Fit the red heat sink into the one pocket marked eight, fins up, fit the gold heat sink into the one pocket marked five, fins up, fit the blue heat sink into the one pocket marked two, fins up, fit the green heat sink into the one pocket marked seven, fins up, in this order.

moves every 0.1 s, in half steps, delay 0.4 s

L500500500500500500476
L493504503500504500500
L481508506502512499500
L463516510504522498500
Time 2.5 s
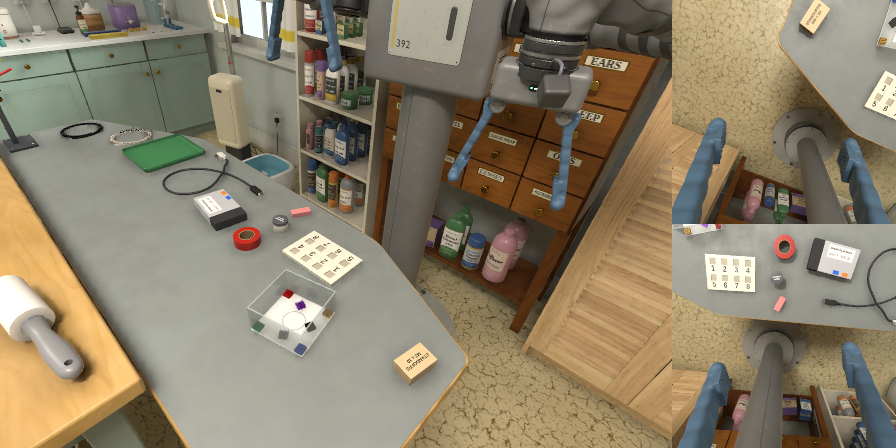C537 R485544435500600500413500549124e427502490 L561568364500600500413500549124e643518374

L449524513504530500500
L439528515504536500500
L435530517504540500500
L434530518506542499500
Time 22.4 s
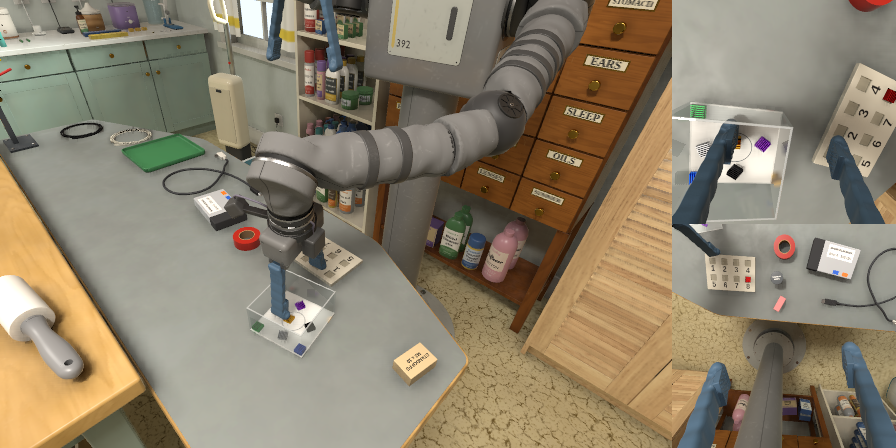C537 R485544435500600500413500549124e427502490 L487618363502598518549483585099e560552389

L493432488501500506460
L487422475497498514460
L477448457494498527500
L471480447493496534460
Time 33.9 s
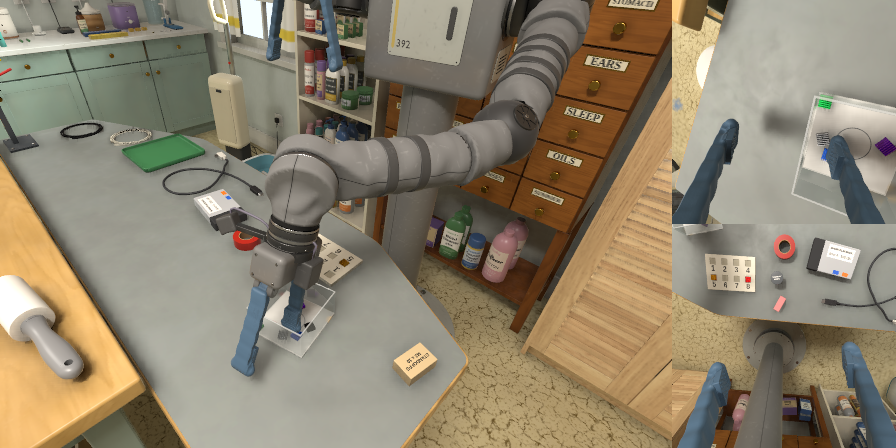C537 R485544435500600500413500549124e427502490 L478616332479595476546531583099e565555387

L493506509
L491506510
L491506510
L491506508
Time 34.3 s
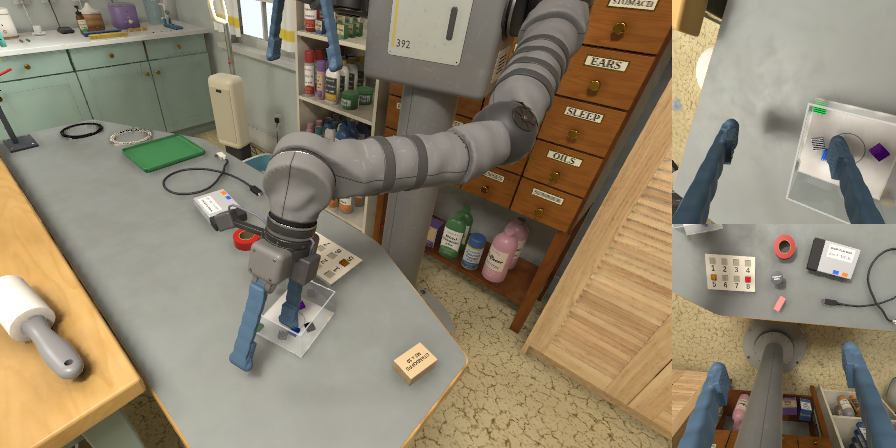C537 R485544435500600500413500549124e427502490 L477616334479595476545531584099e565556387

L492506508
L492506508
L492506508
L491506508
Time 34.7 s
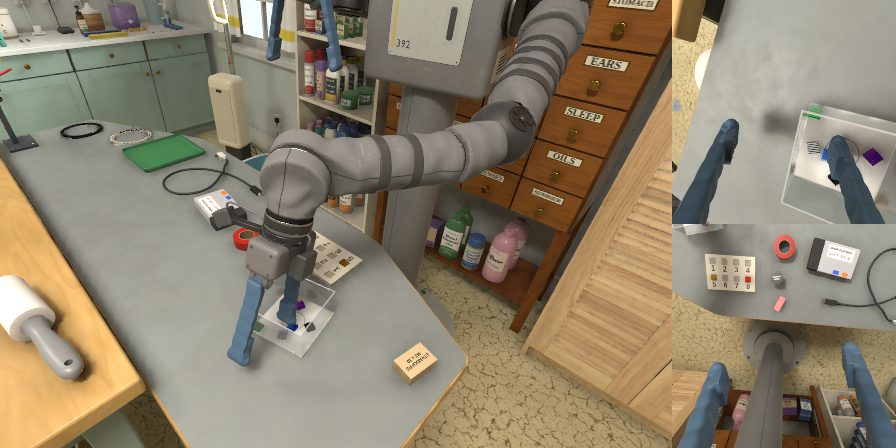C537 R485544435500600500413500549124e427502490 L476616336480595476545531584099e564556387

L491506508
L491506508
L491506508
L491506510
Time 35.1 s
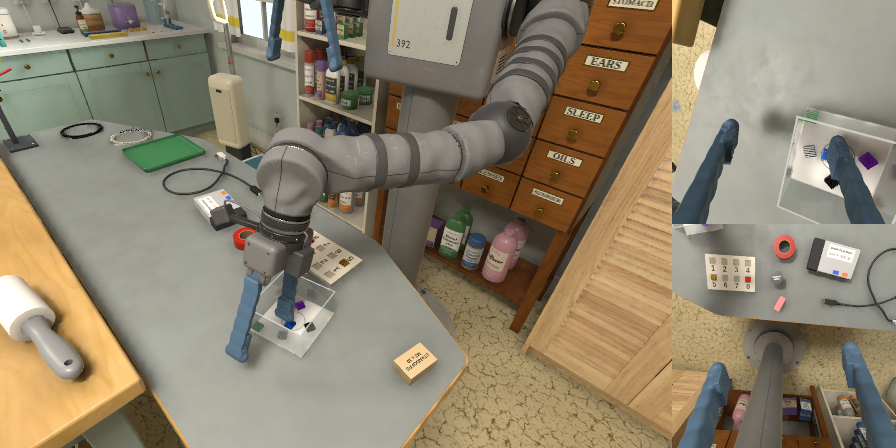C537 R485544435500600500413500549124e427502490 L475616337480595476545531584099e564556388

L493506509
L492504508
L495486504
L497464503499500503460
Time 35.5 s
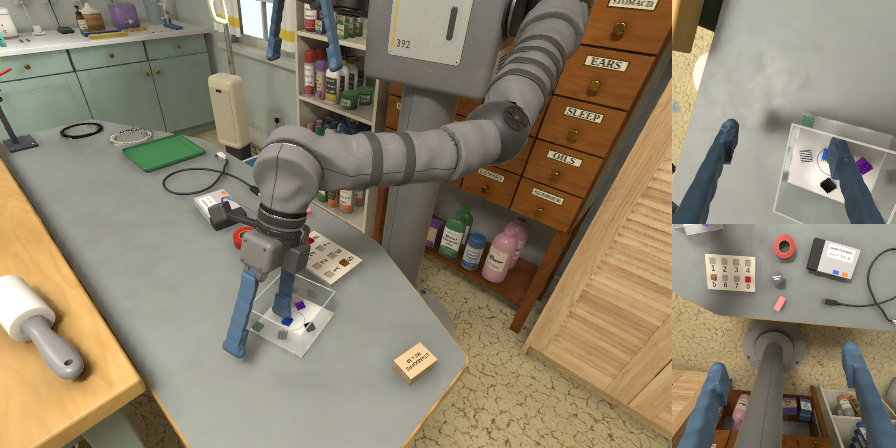C537 R485544435500600500413500549124e427502490 L473616339480595476545531584099e563556389

L502438506505500502460
L509426511513502501460e508468479
L515448524524504500460
L521478534535506500460
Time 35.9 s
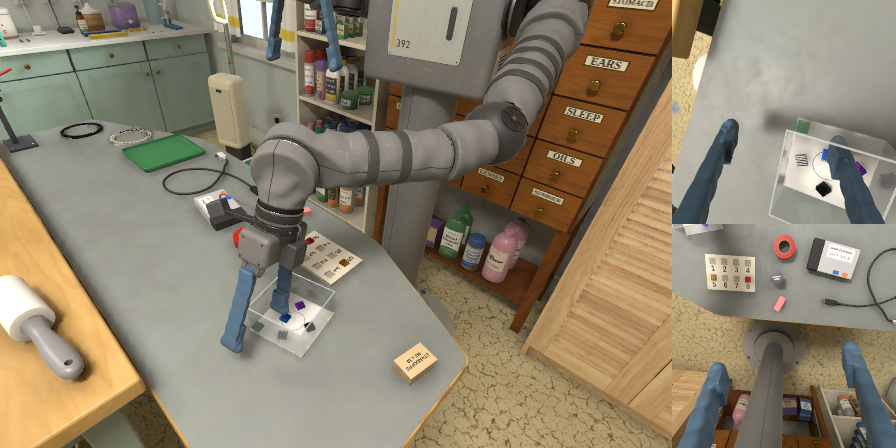C537 R485544435500600500413500549124e427502490 L473613340479595476545531584100e563556388

L524502540539506500460
L522512541539506500500
L517514534533504501500
L513510525524504500500
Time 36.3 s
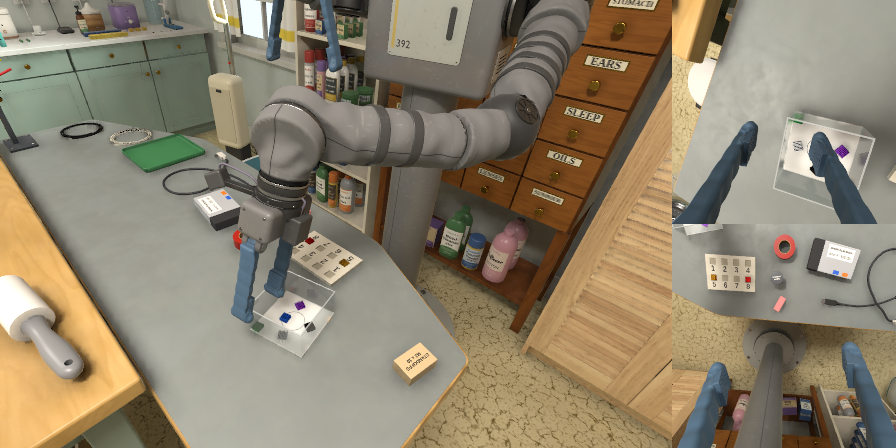C537 R485544435500600500413500549124e427502490 L476605345478597492547518587036e565552385

L506504515513502501500
hold
L501500502
hold
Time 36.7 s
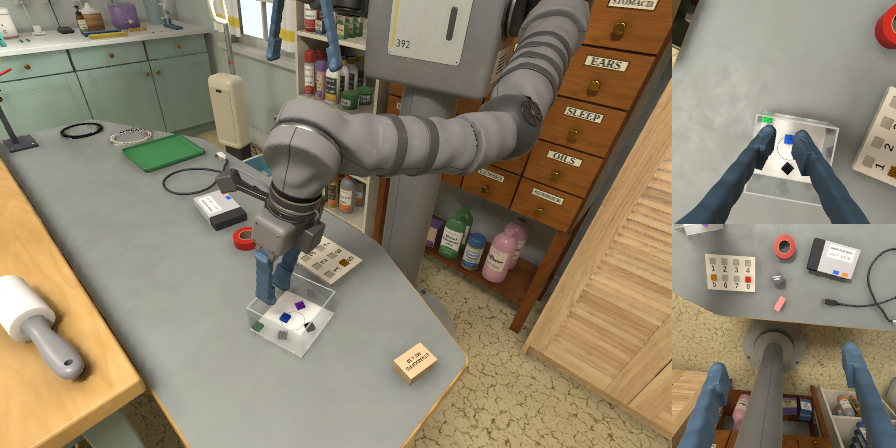C537 R485544434500600500413500549124e427502490 L478607350477597510549502587019e565552385

hold
L502516499500498500500
L502534499
L502552499500496500500
L501558502500496500500
L502554499
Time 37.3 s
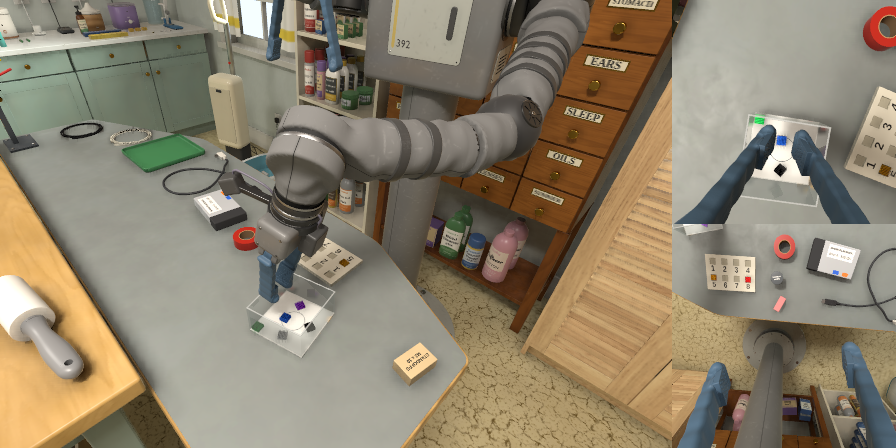C537 R485544435500600500413500549124e427502490 L479607351477597512549500587019e565553386

L500544500500498500500
L500534500
L500524500
hold
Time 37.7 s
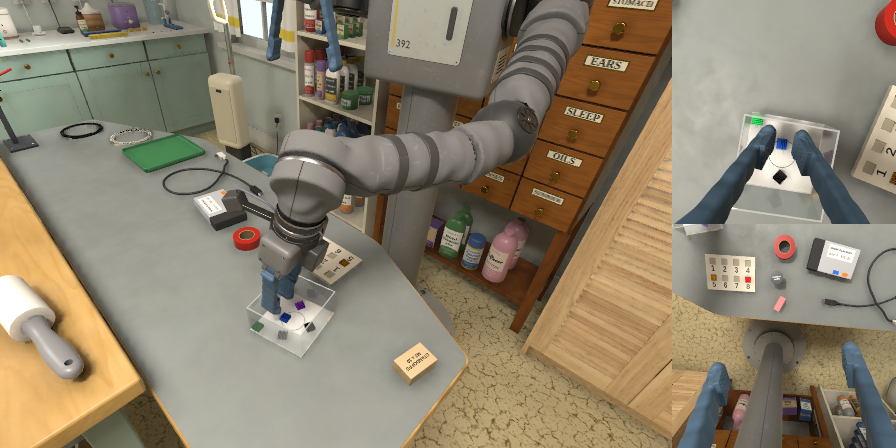C537 R485544434500600500413500549124e427502490 L479616351477597512547500588019e565556387

L500504500
hold
L500504500500500500490
hold
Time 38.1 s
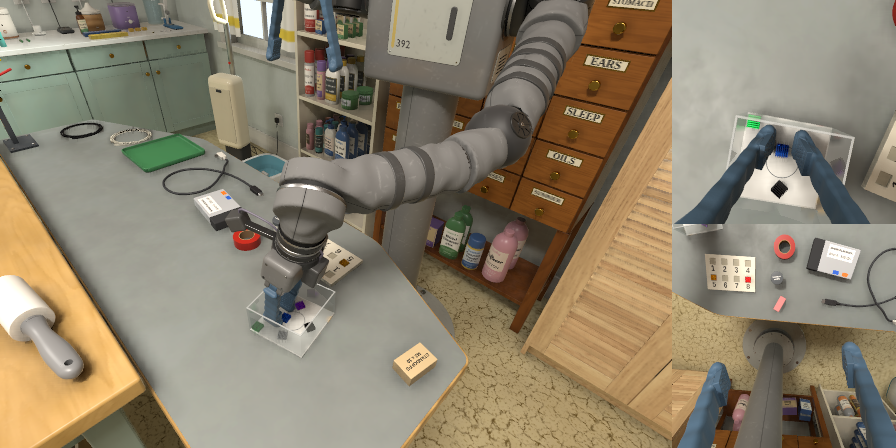C537 R485544435500600500413500549124e427502490 L479622351477597512547500588019e564558388

hold
hold
hold
hold
hold
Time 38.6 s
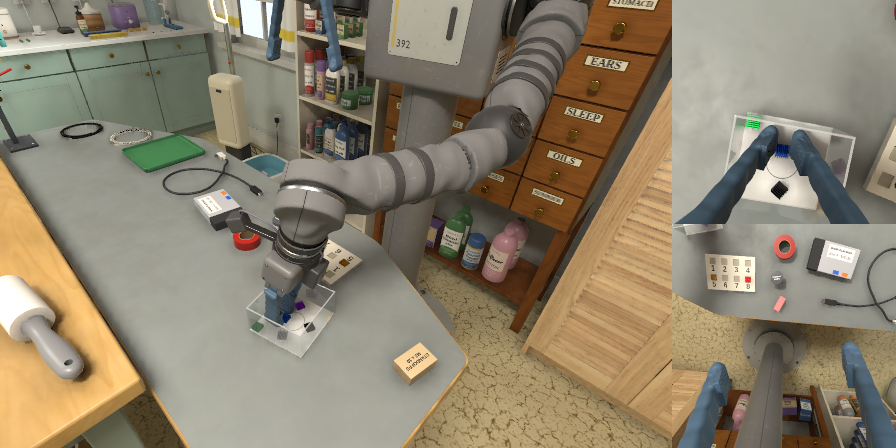C537 R485544435500600500413500549124e427502490 L479622351477597512547500588013e564558388

L500504500500500500507
hold
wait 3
L501482502
L501456502
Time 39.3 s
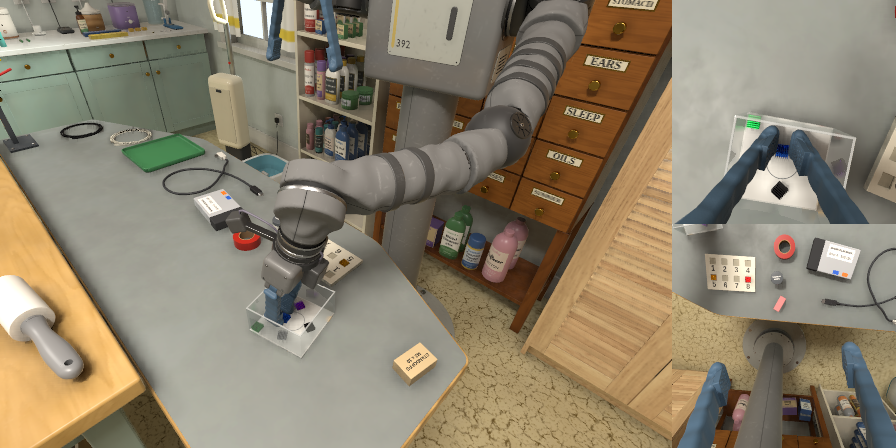C537 R485544435500600500413500549124e427502490 L479622351477597512547500588013e564558388

L502418504
L506400513502504499500
L519424549502512499500
L535466585502520499500
L546504611501526497500
L548522617504528498500
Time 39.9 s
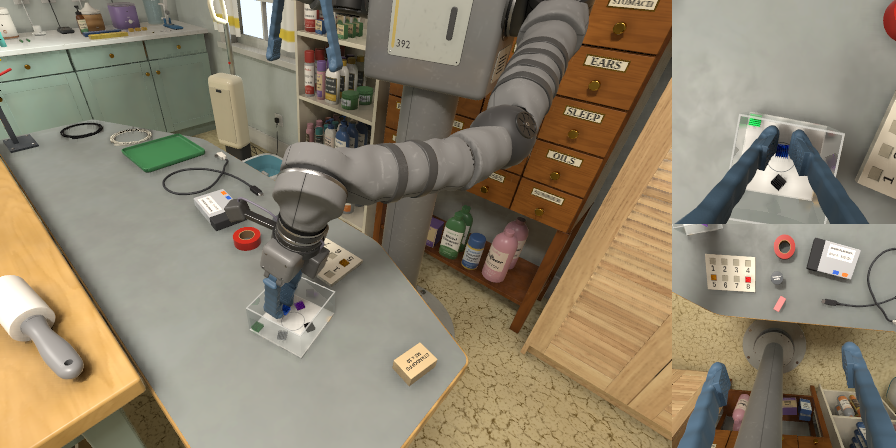C537 R485544435500600500413500549124e427502490 L479613352476597511547501588013e567555386

L543540610504526498500
L539554594504522498500
L526560565504516498500
L515556535
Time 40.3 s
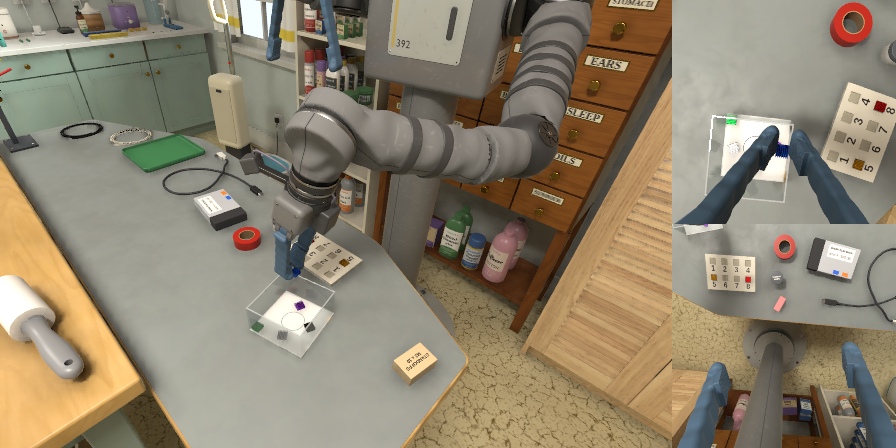C537 R485544434500600500413500549124e427502490 L485606366478597513557502582013e578563385

L506538513
hold
hold
hold
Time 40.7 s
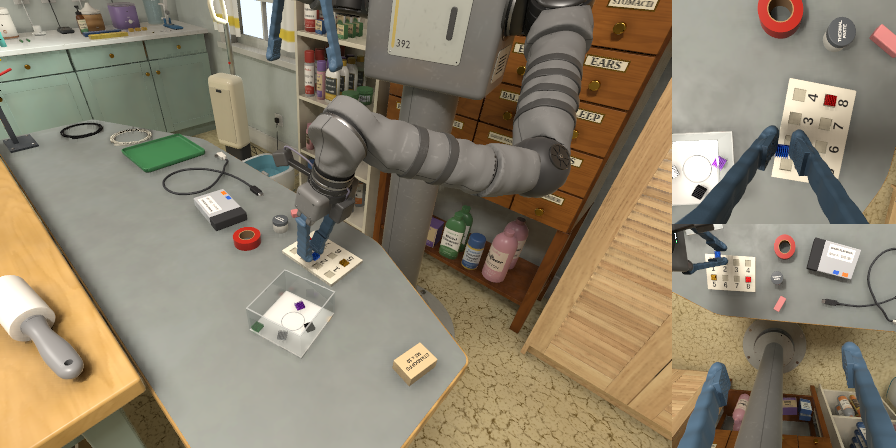C537 R485544435500600500413500549124e427502490 L491616382480597517567500574013e584571387

L501506502
L501510502500502500500
L501510502
L500506500
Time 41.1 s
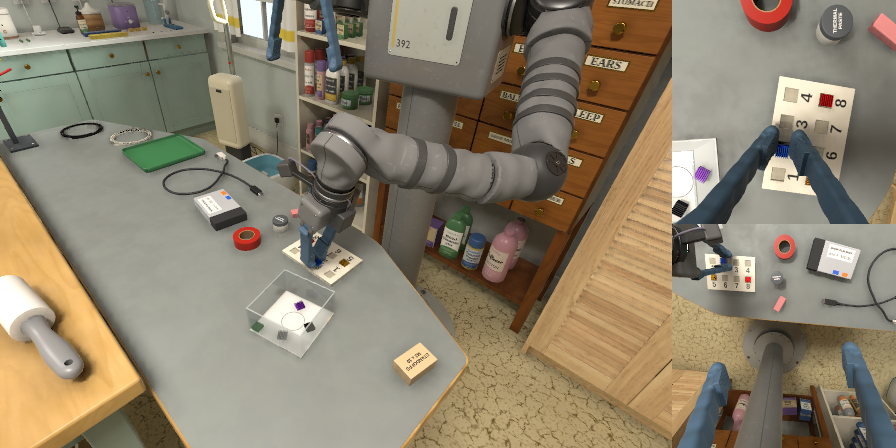C537 R485544435500600500413500549124e427502490 L492619383481597518567500574013e584572388

hold
L500502500500500500510
L500502500500500500503
hold
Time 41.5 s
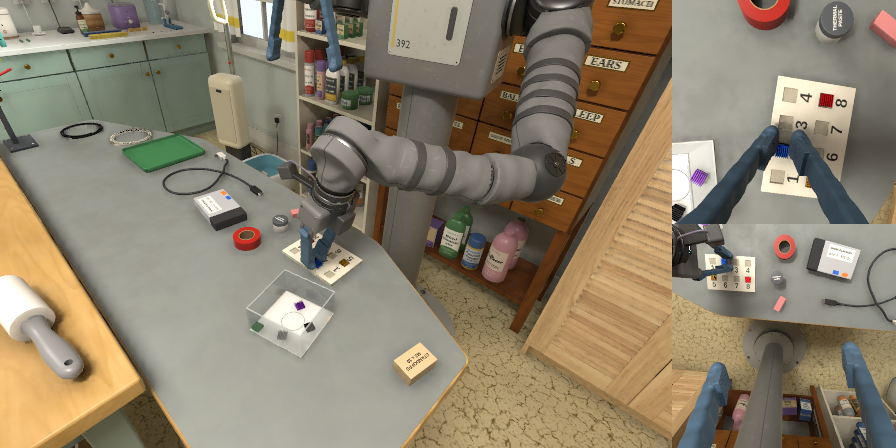C537 R485544434500600500413500549124e427502490 L492621383481596518568500573013e584573389

hold
hold
hold
hold
L500478500
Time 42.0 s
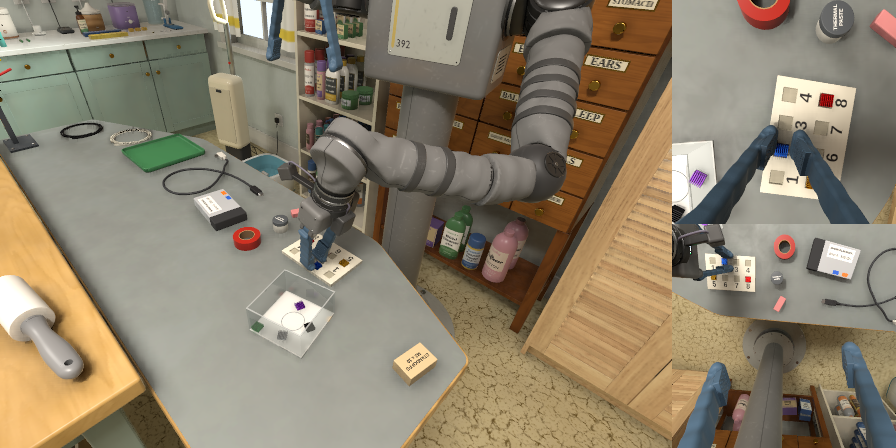C537 R485544435500600500413500549124e427502490 L492621383481596518568500573016e584573389

L498454496497500499540
L491426480494498501540
L483412460487494499540
L470426430478490501540
L458452407471486499540
L451476392465484500540
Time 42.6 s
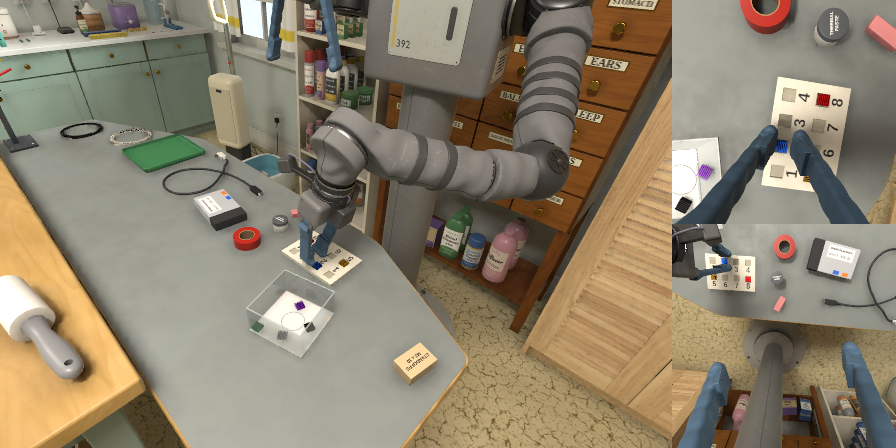C537 R485544435500600500413500549124e427502490 L491612381481597515567502574016e584569386

L451484386463482501540
L451488386461482501540
L450488389461482501540
L451488391461482501540
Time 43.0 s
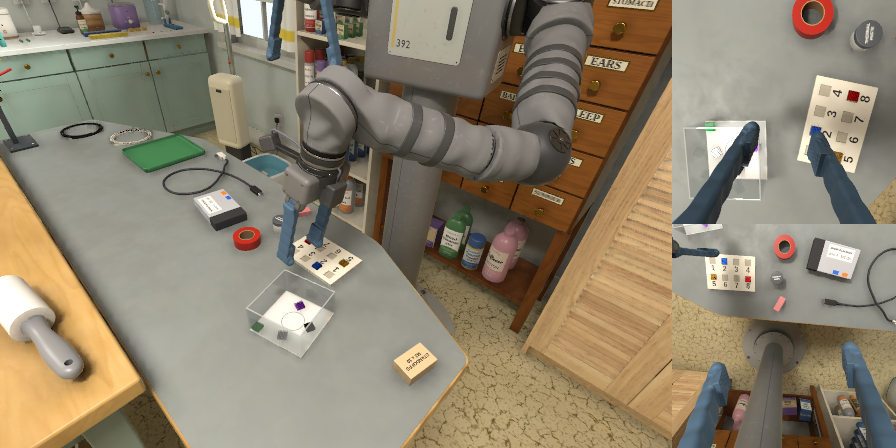C537 R485544434500600500413500549124e427502490 L485603366481598499562513578056e577560383

L453490396461484501528
L461492414468486501500
L470494437475490502500
L484496463
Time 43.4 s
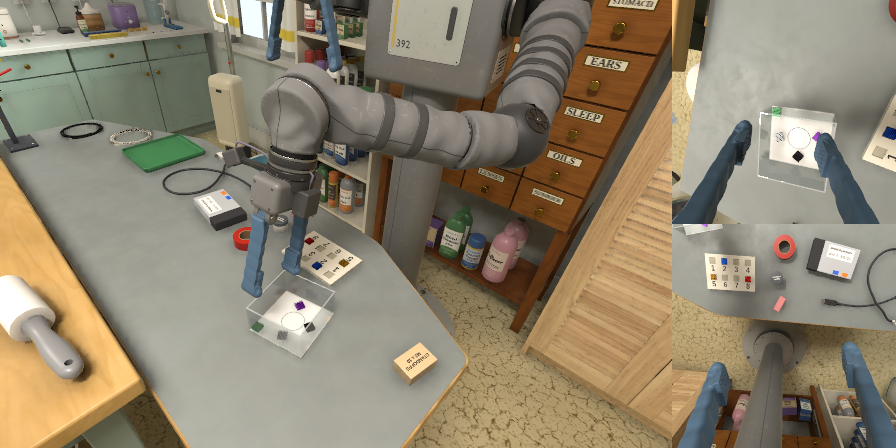C537 R485544434500600500413500549124e427502490 L476601346482595475553530579096e566554385

hold
L498500494496500502500
hold
hold
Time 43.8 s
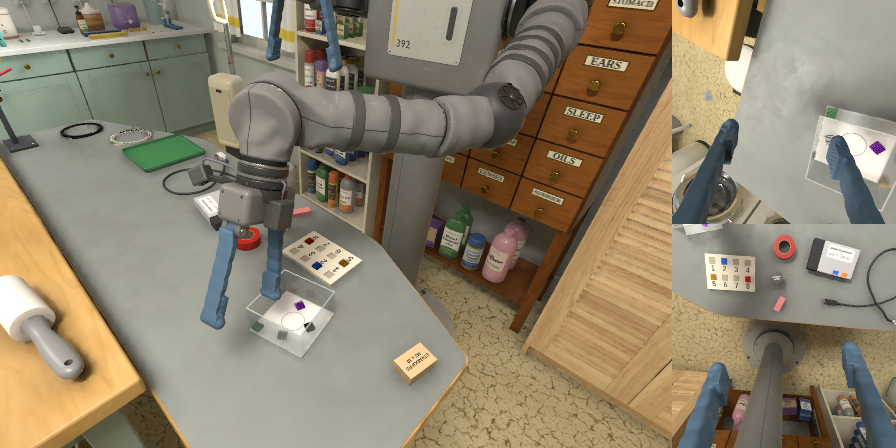C537 R485544435500600500413500549124e427502490 L470600334484590460547542577099e558548388

hold
hold
L497516499
L495534498
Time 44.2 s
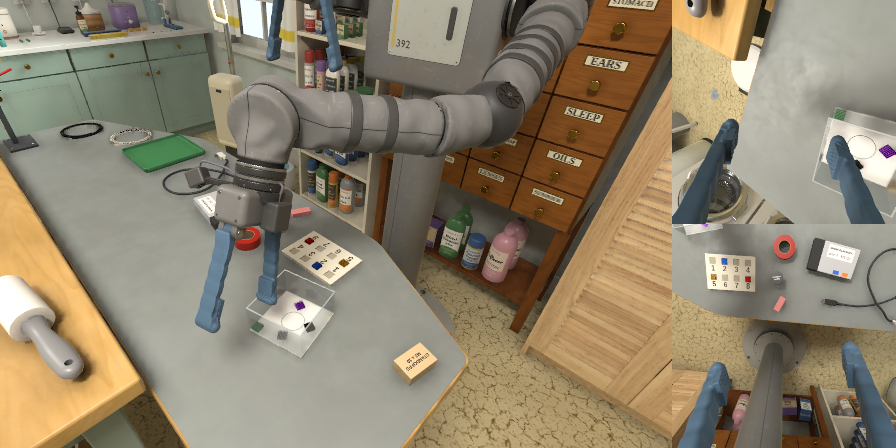C537 R485544434500600500413500549124e427502490 L470600333484590459547544576099e559549388

L489552496
L486560497
L488556498
L495546498
L497532499
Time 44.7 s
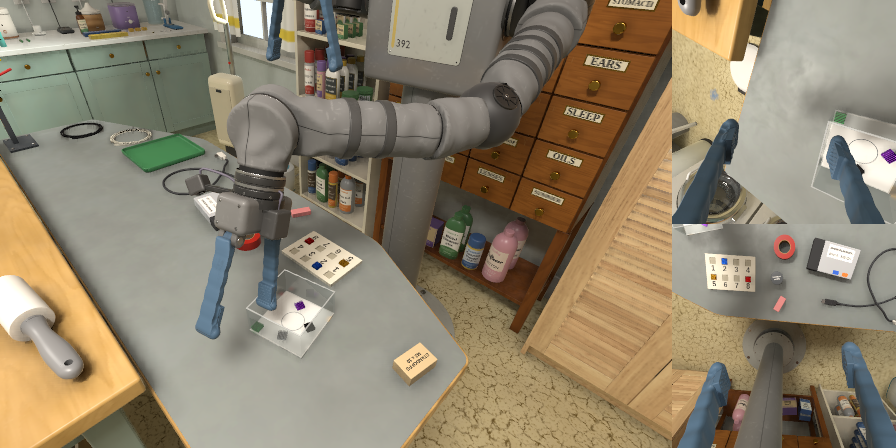C537 R485544434500600500413500549124e427502490 L468606332484590459547544577099e557550390

L500522500
L503512501
L508508503
L511506504
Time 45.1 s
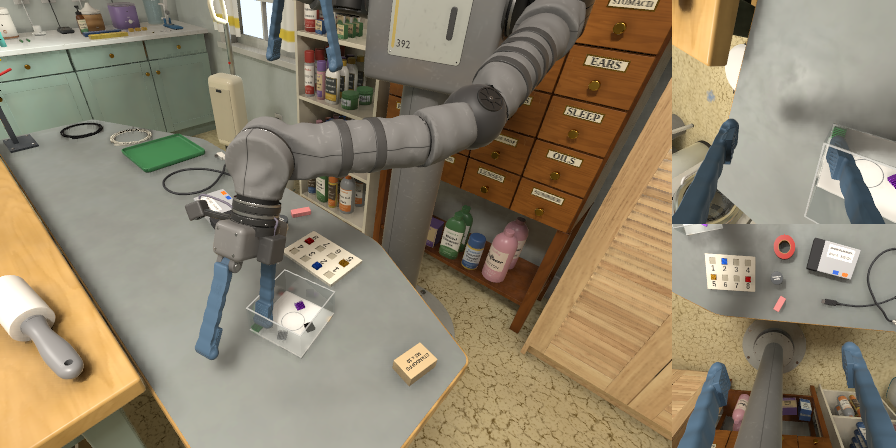C537 R485544434500600500413500549124e427502490 L467614332484590459547544577099e554551393

L513506505
L512506503
L512506503
L512506503
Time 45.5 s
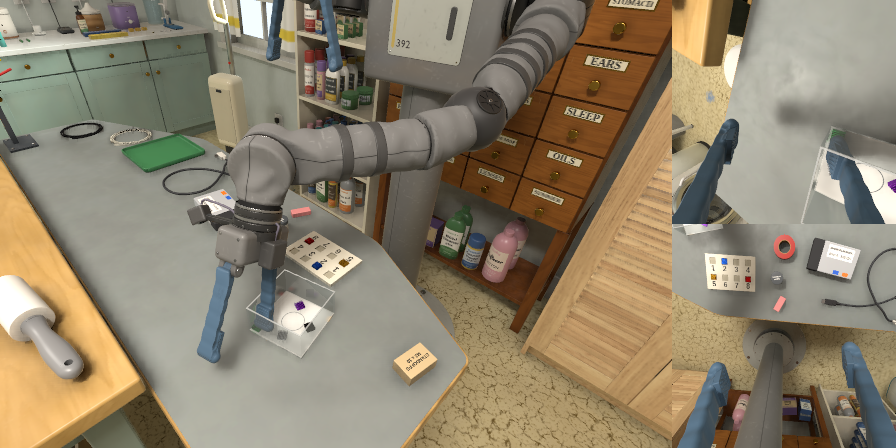C537 R485544435500600500413500549124e427502490 L468615333483590459547544577099e555553392

L512506503
L512506503
L512506503
L512506503
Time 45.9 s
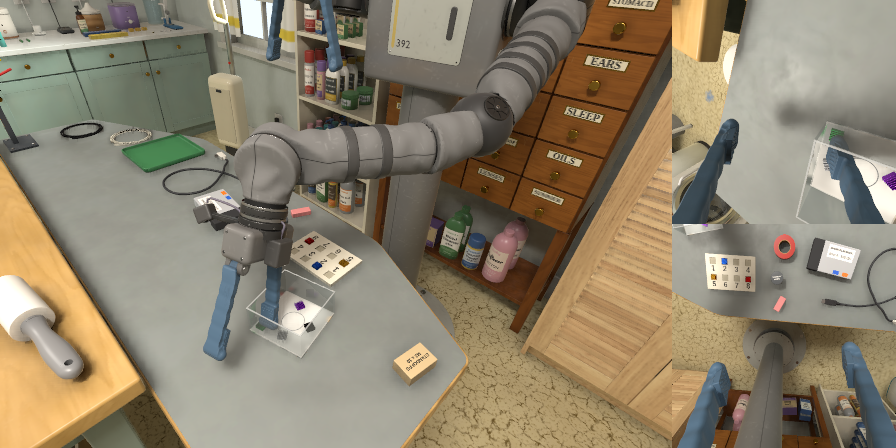C537 R485544435500600500413500549124e427502490 L470615334484590459547544577099e558554391

L512506503
L512506503
L512506503
L512506503
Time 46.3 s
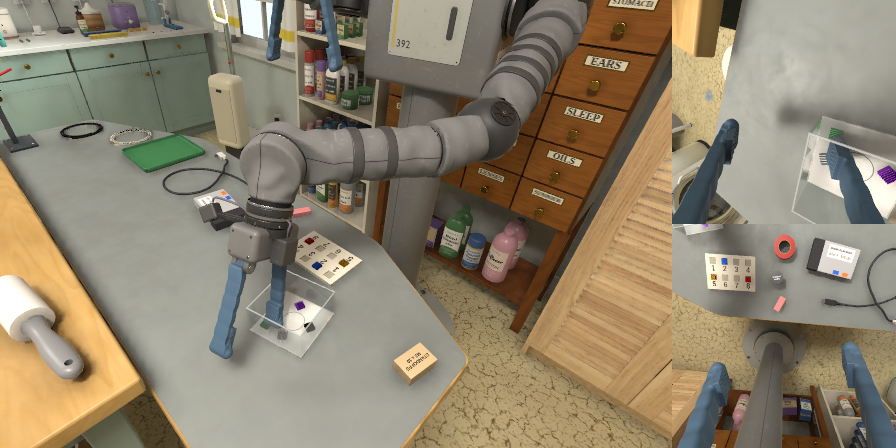C537 R485544435500600500413500549124e427502490 L472615334484590459547544577099e561556390

L512506503
L512506503
L512506503
L512506503
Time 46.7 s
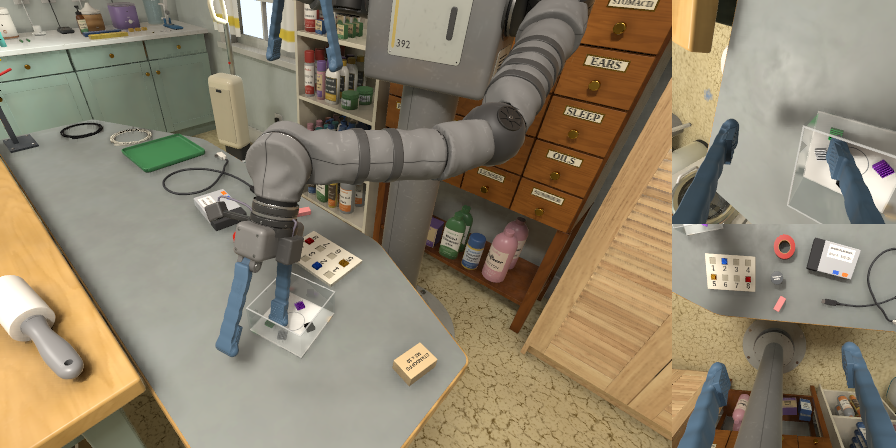C537 R485544435500600500413500549124e427502490 L473615335484590459547544577099e563557389

L512506503
L512506503
L512506503
L512506503
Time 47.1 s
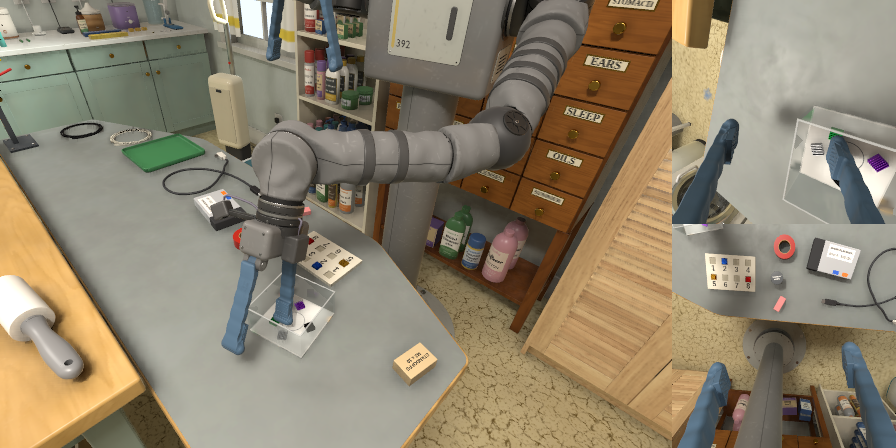C537 R485544435500600500413500549124e427502490 L475615336484590459547544577099e565558388

L511502504499500498460
L508484503499500498460
L505462502500500500460
L501436506507502501500
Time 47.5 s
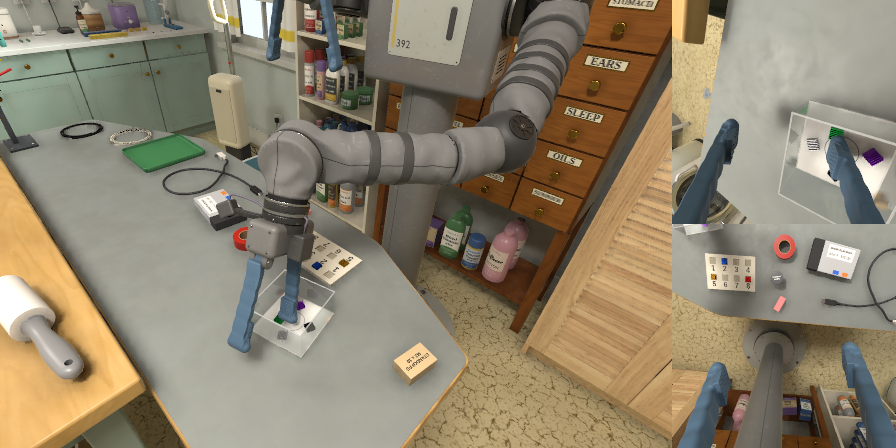C537 R485544435500600500413500549124e427502490 L477615337483590459547544577099e568560388

L501430513519502503460
L501452522531502502460
L502482530538502503460
L502504534543504503500
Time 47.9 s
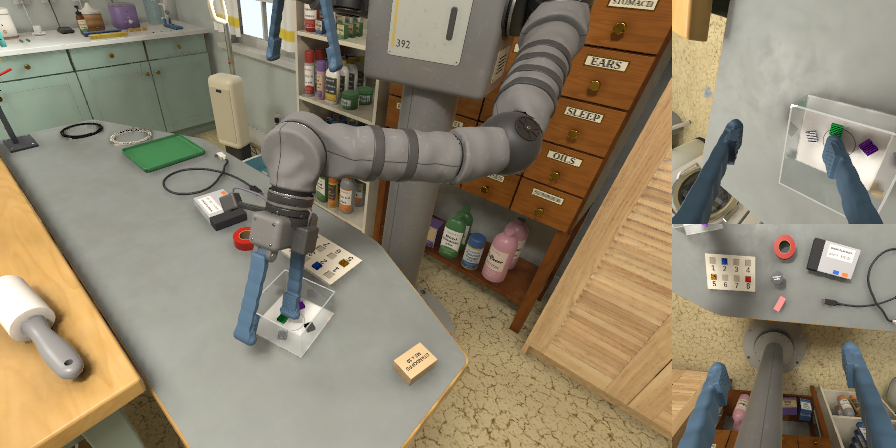C537 R485544435500600500413500549124e427502490 L478609338484590460547543577065e569558386

L502512536544504505500
L501516539544504505500
L501518539541502504500
L499514533534502503500
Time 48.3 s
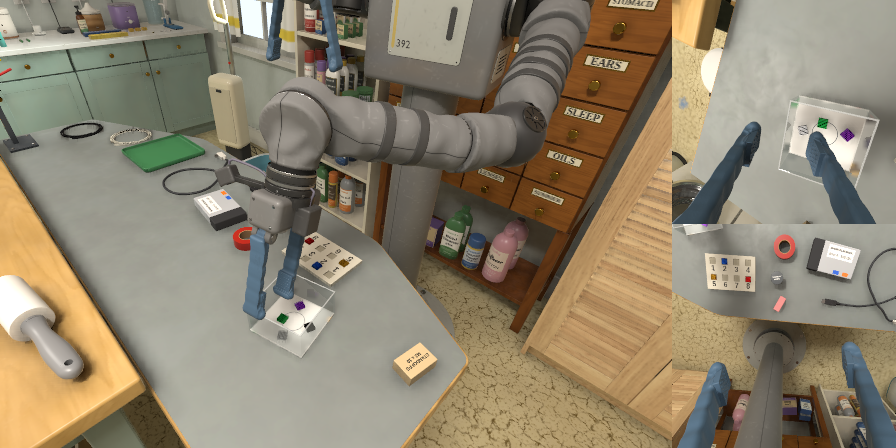C537 R485544435500600500413500549124e427502490 L478604342481596481548526584027e567554385

L500510526525502502500
L502506514516502502500
hold
hold
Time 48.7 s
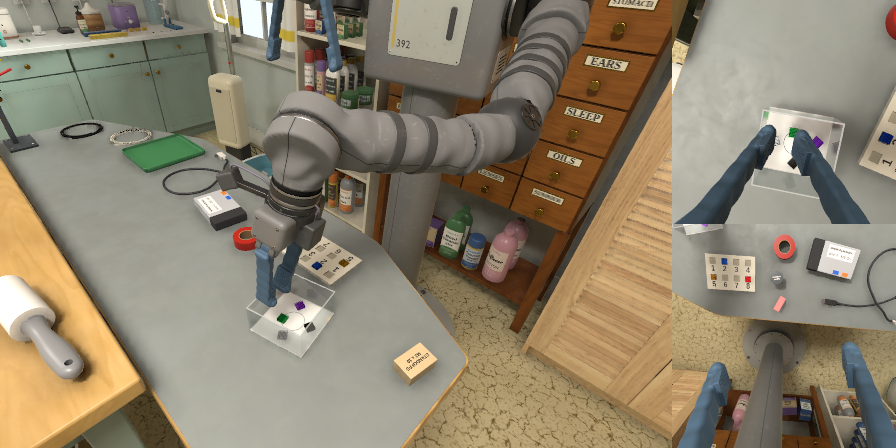C537 R485544435500600500413500549124e427502490 L478606349478597506549506587019e565553386

hold
L499516498500498500500
L497534499500496500500
L498552501499494498500
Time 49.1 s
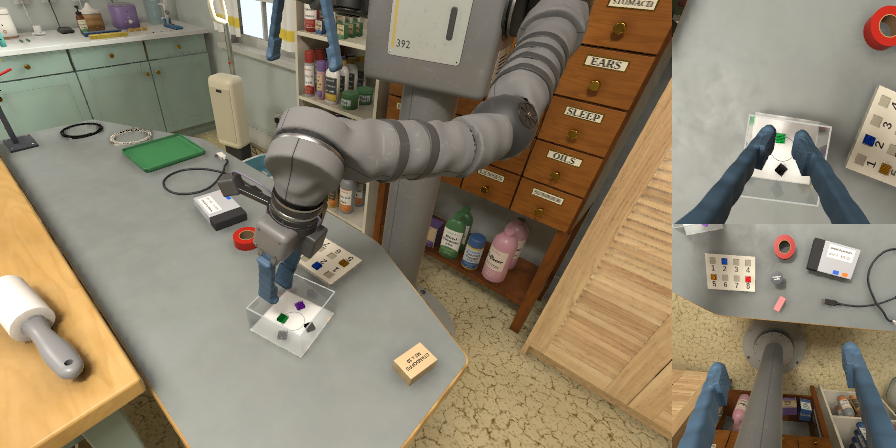C537 R485544434500600500413500549124e427502490 L479607351477597513550500587019e564553386

L498558501
L499552498498496501500
L499544498
L500532500
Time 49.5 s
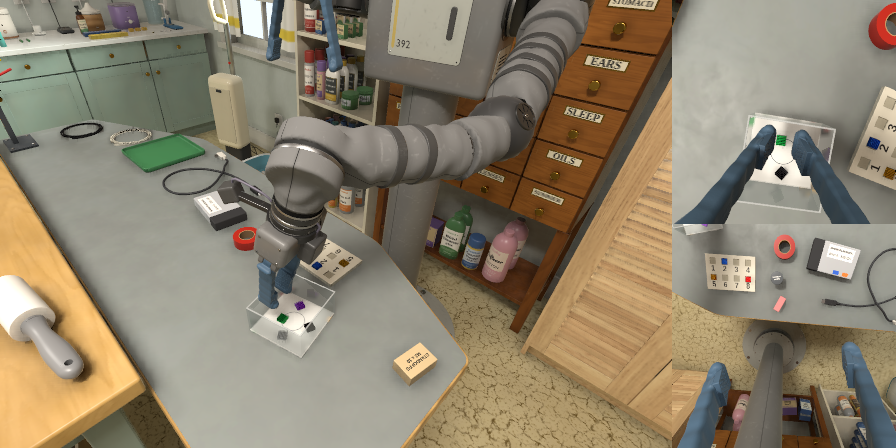C537 R485544434500600500413500549124e427502490 L478614351478597513548499588019e563554387

L500524500
L500512500
hold
hold
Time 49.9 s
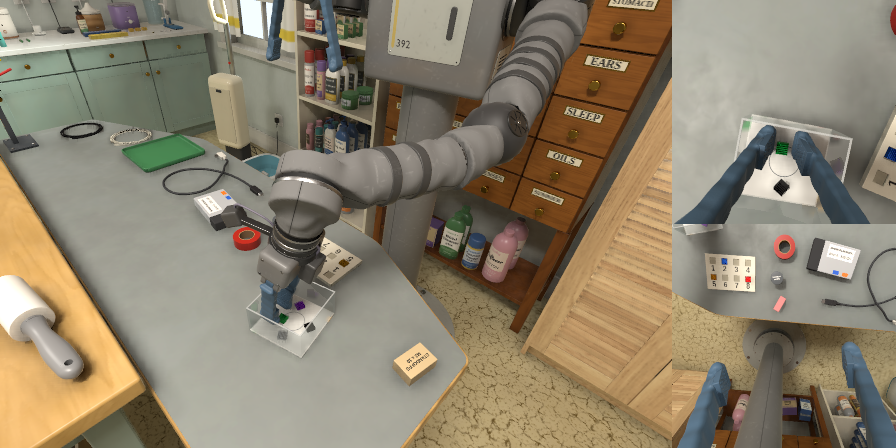C537 R485544434500600500413500549124e427502490 L478621351477597512547500589019e563557389

L500504500500500500490
hold
hold
hold
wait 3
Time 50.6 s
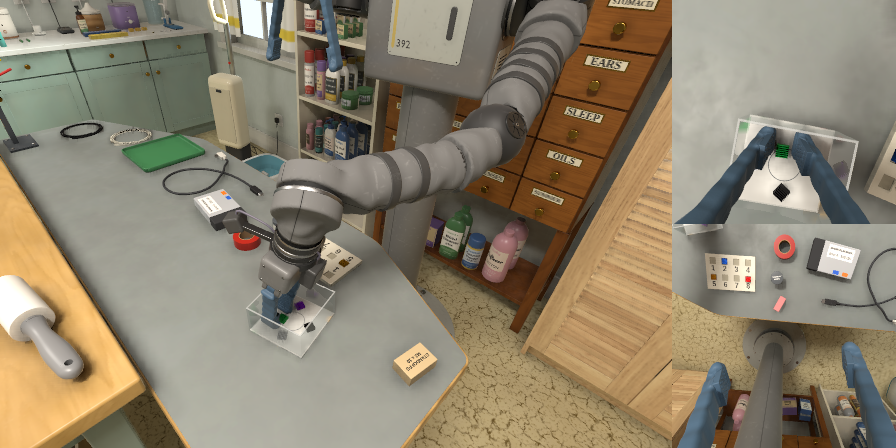C537 R485544435500600500413500549124e427502490 L478622351477597512546500589019e563557389

hold
L500480500500500500507
L503454503
L509420511500502500500
L517408530502506499500e535490474
L526432565502512499500
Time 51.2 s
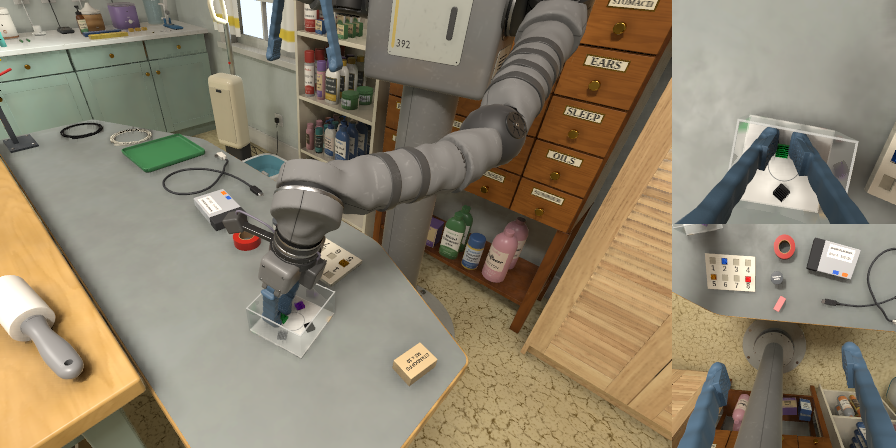C537 R485544435500600500413500549124e427502490 L478622351477597512546500589013e563557389

L532466599502516499500
L538492623502520499500
L538500629504522498500
L540504629503522497500
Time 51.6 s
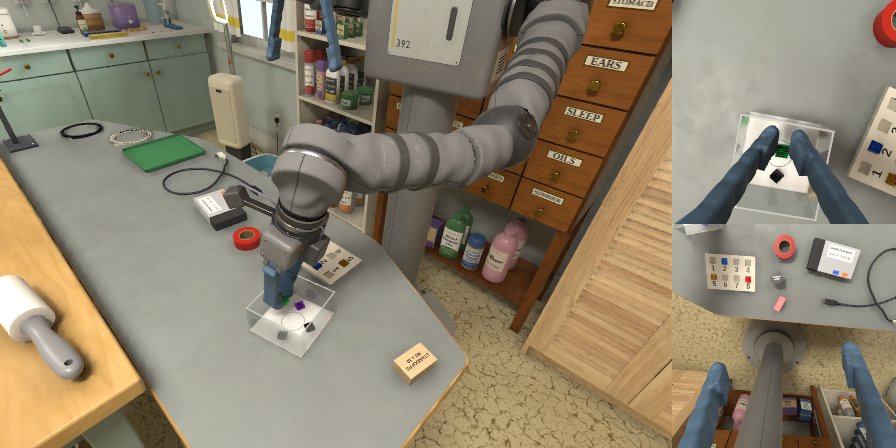C537 R485544434500600500413500549124e427502490 L480608354477597511548501588013e570557385

L539510625503522497500
L533532608503518497500
L526556587504514498500
L515568555504510498500e515550530
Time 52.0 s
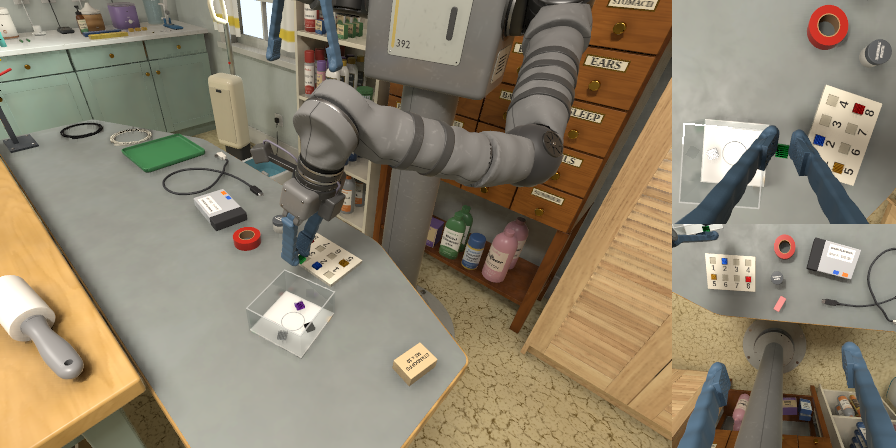C537 R485544434500600500413500549124e427502490 L487606375478597513558502582013e580566385

L507562527e509544531
L501540508
hold
hold
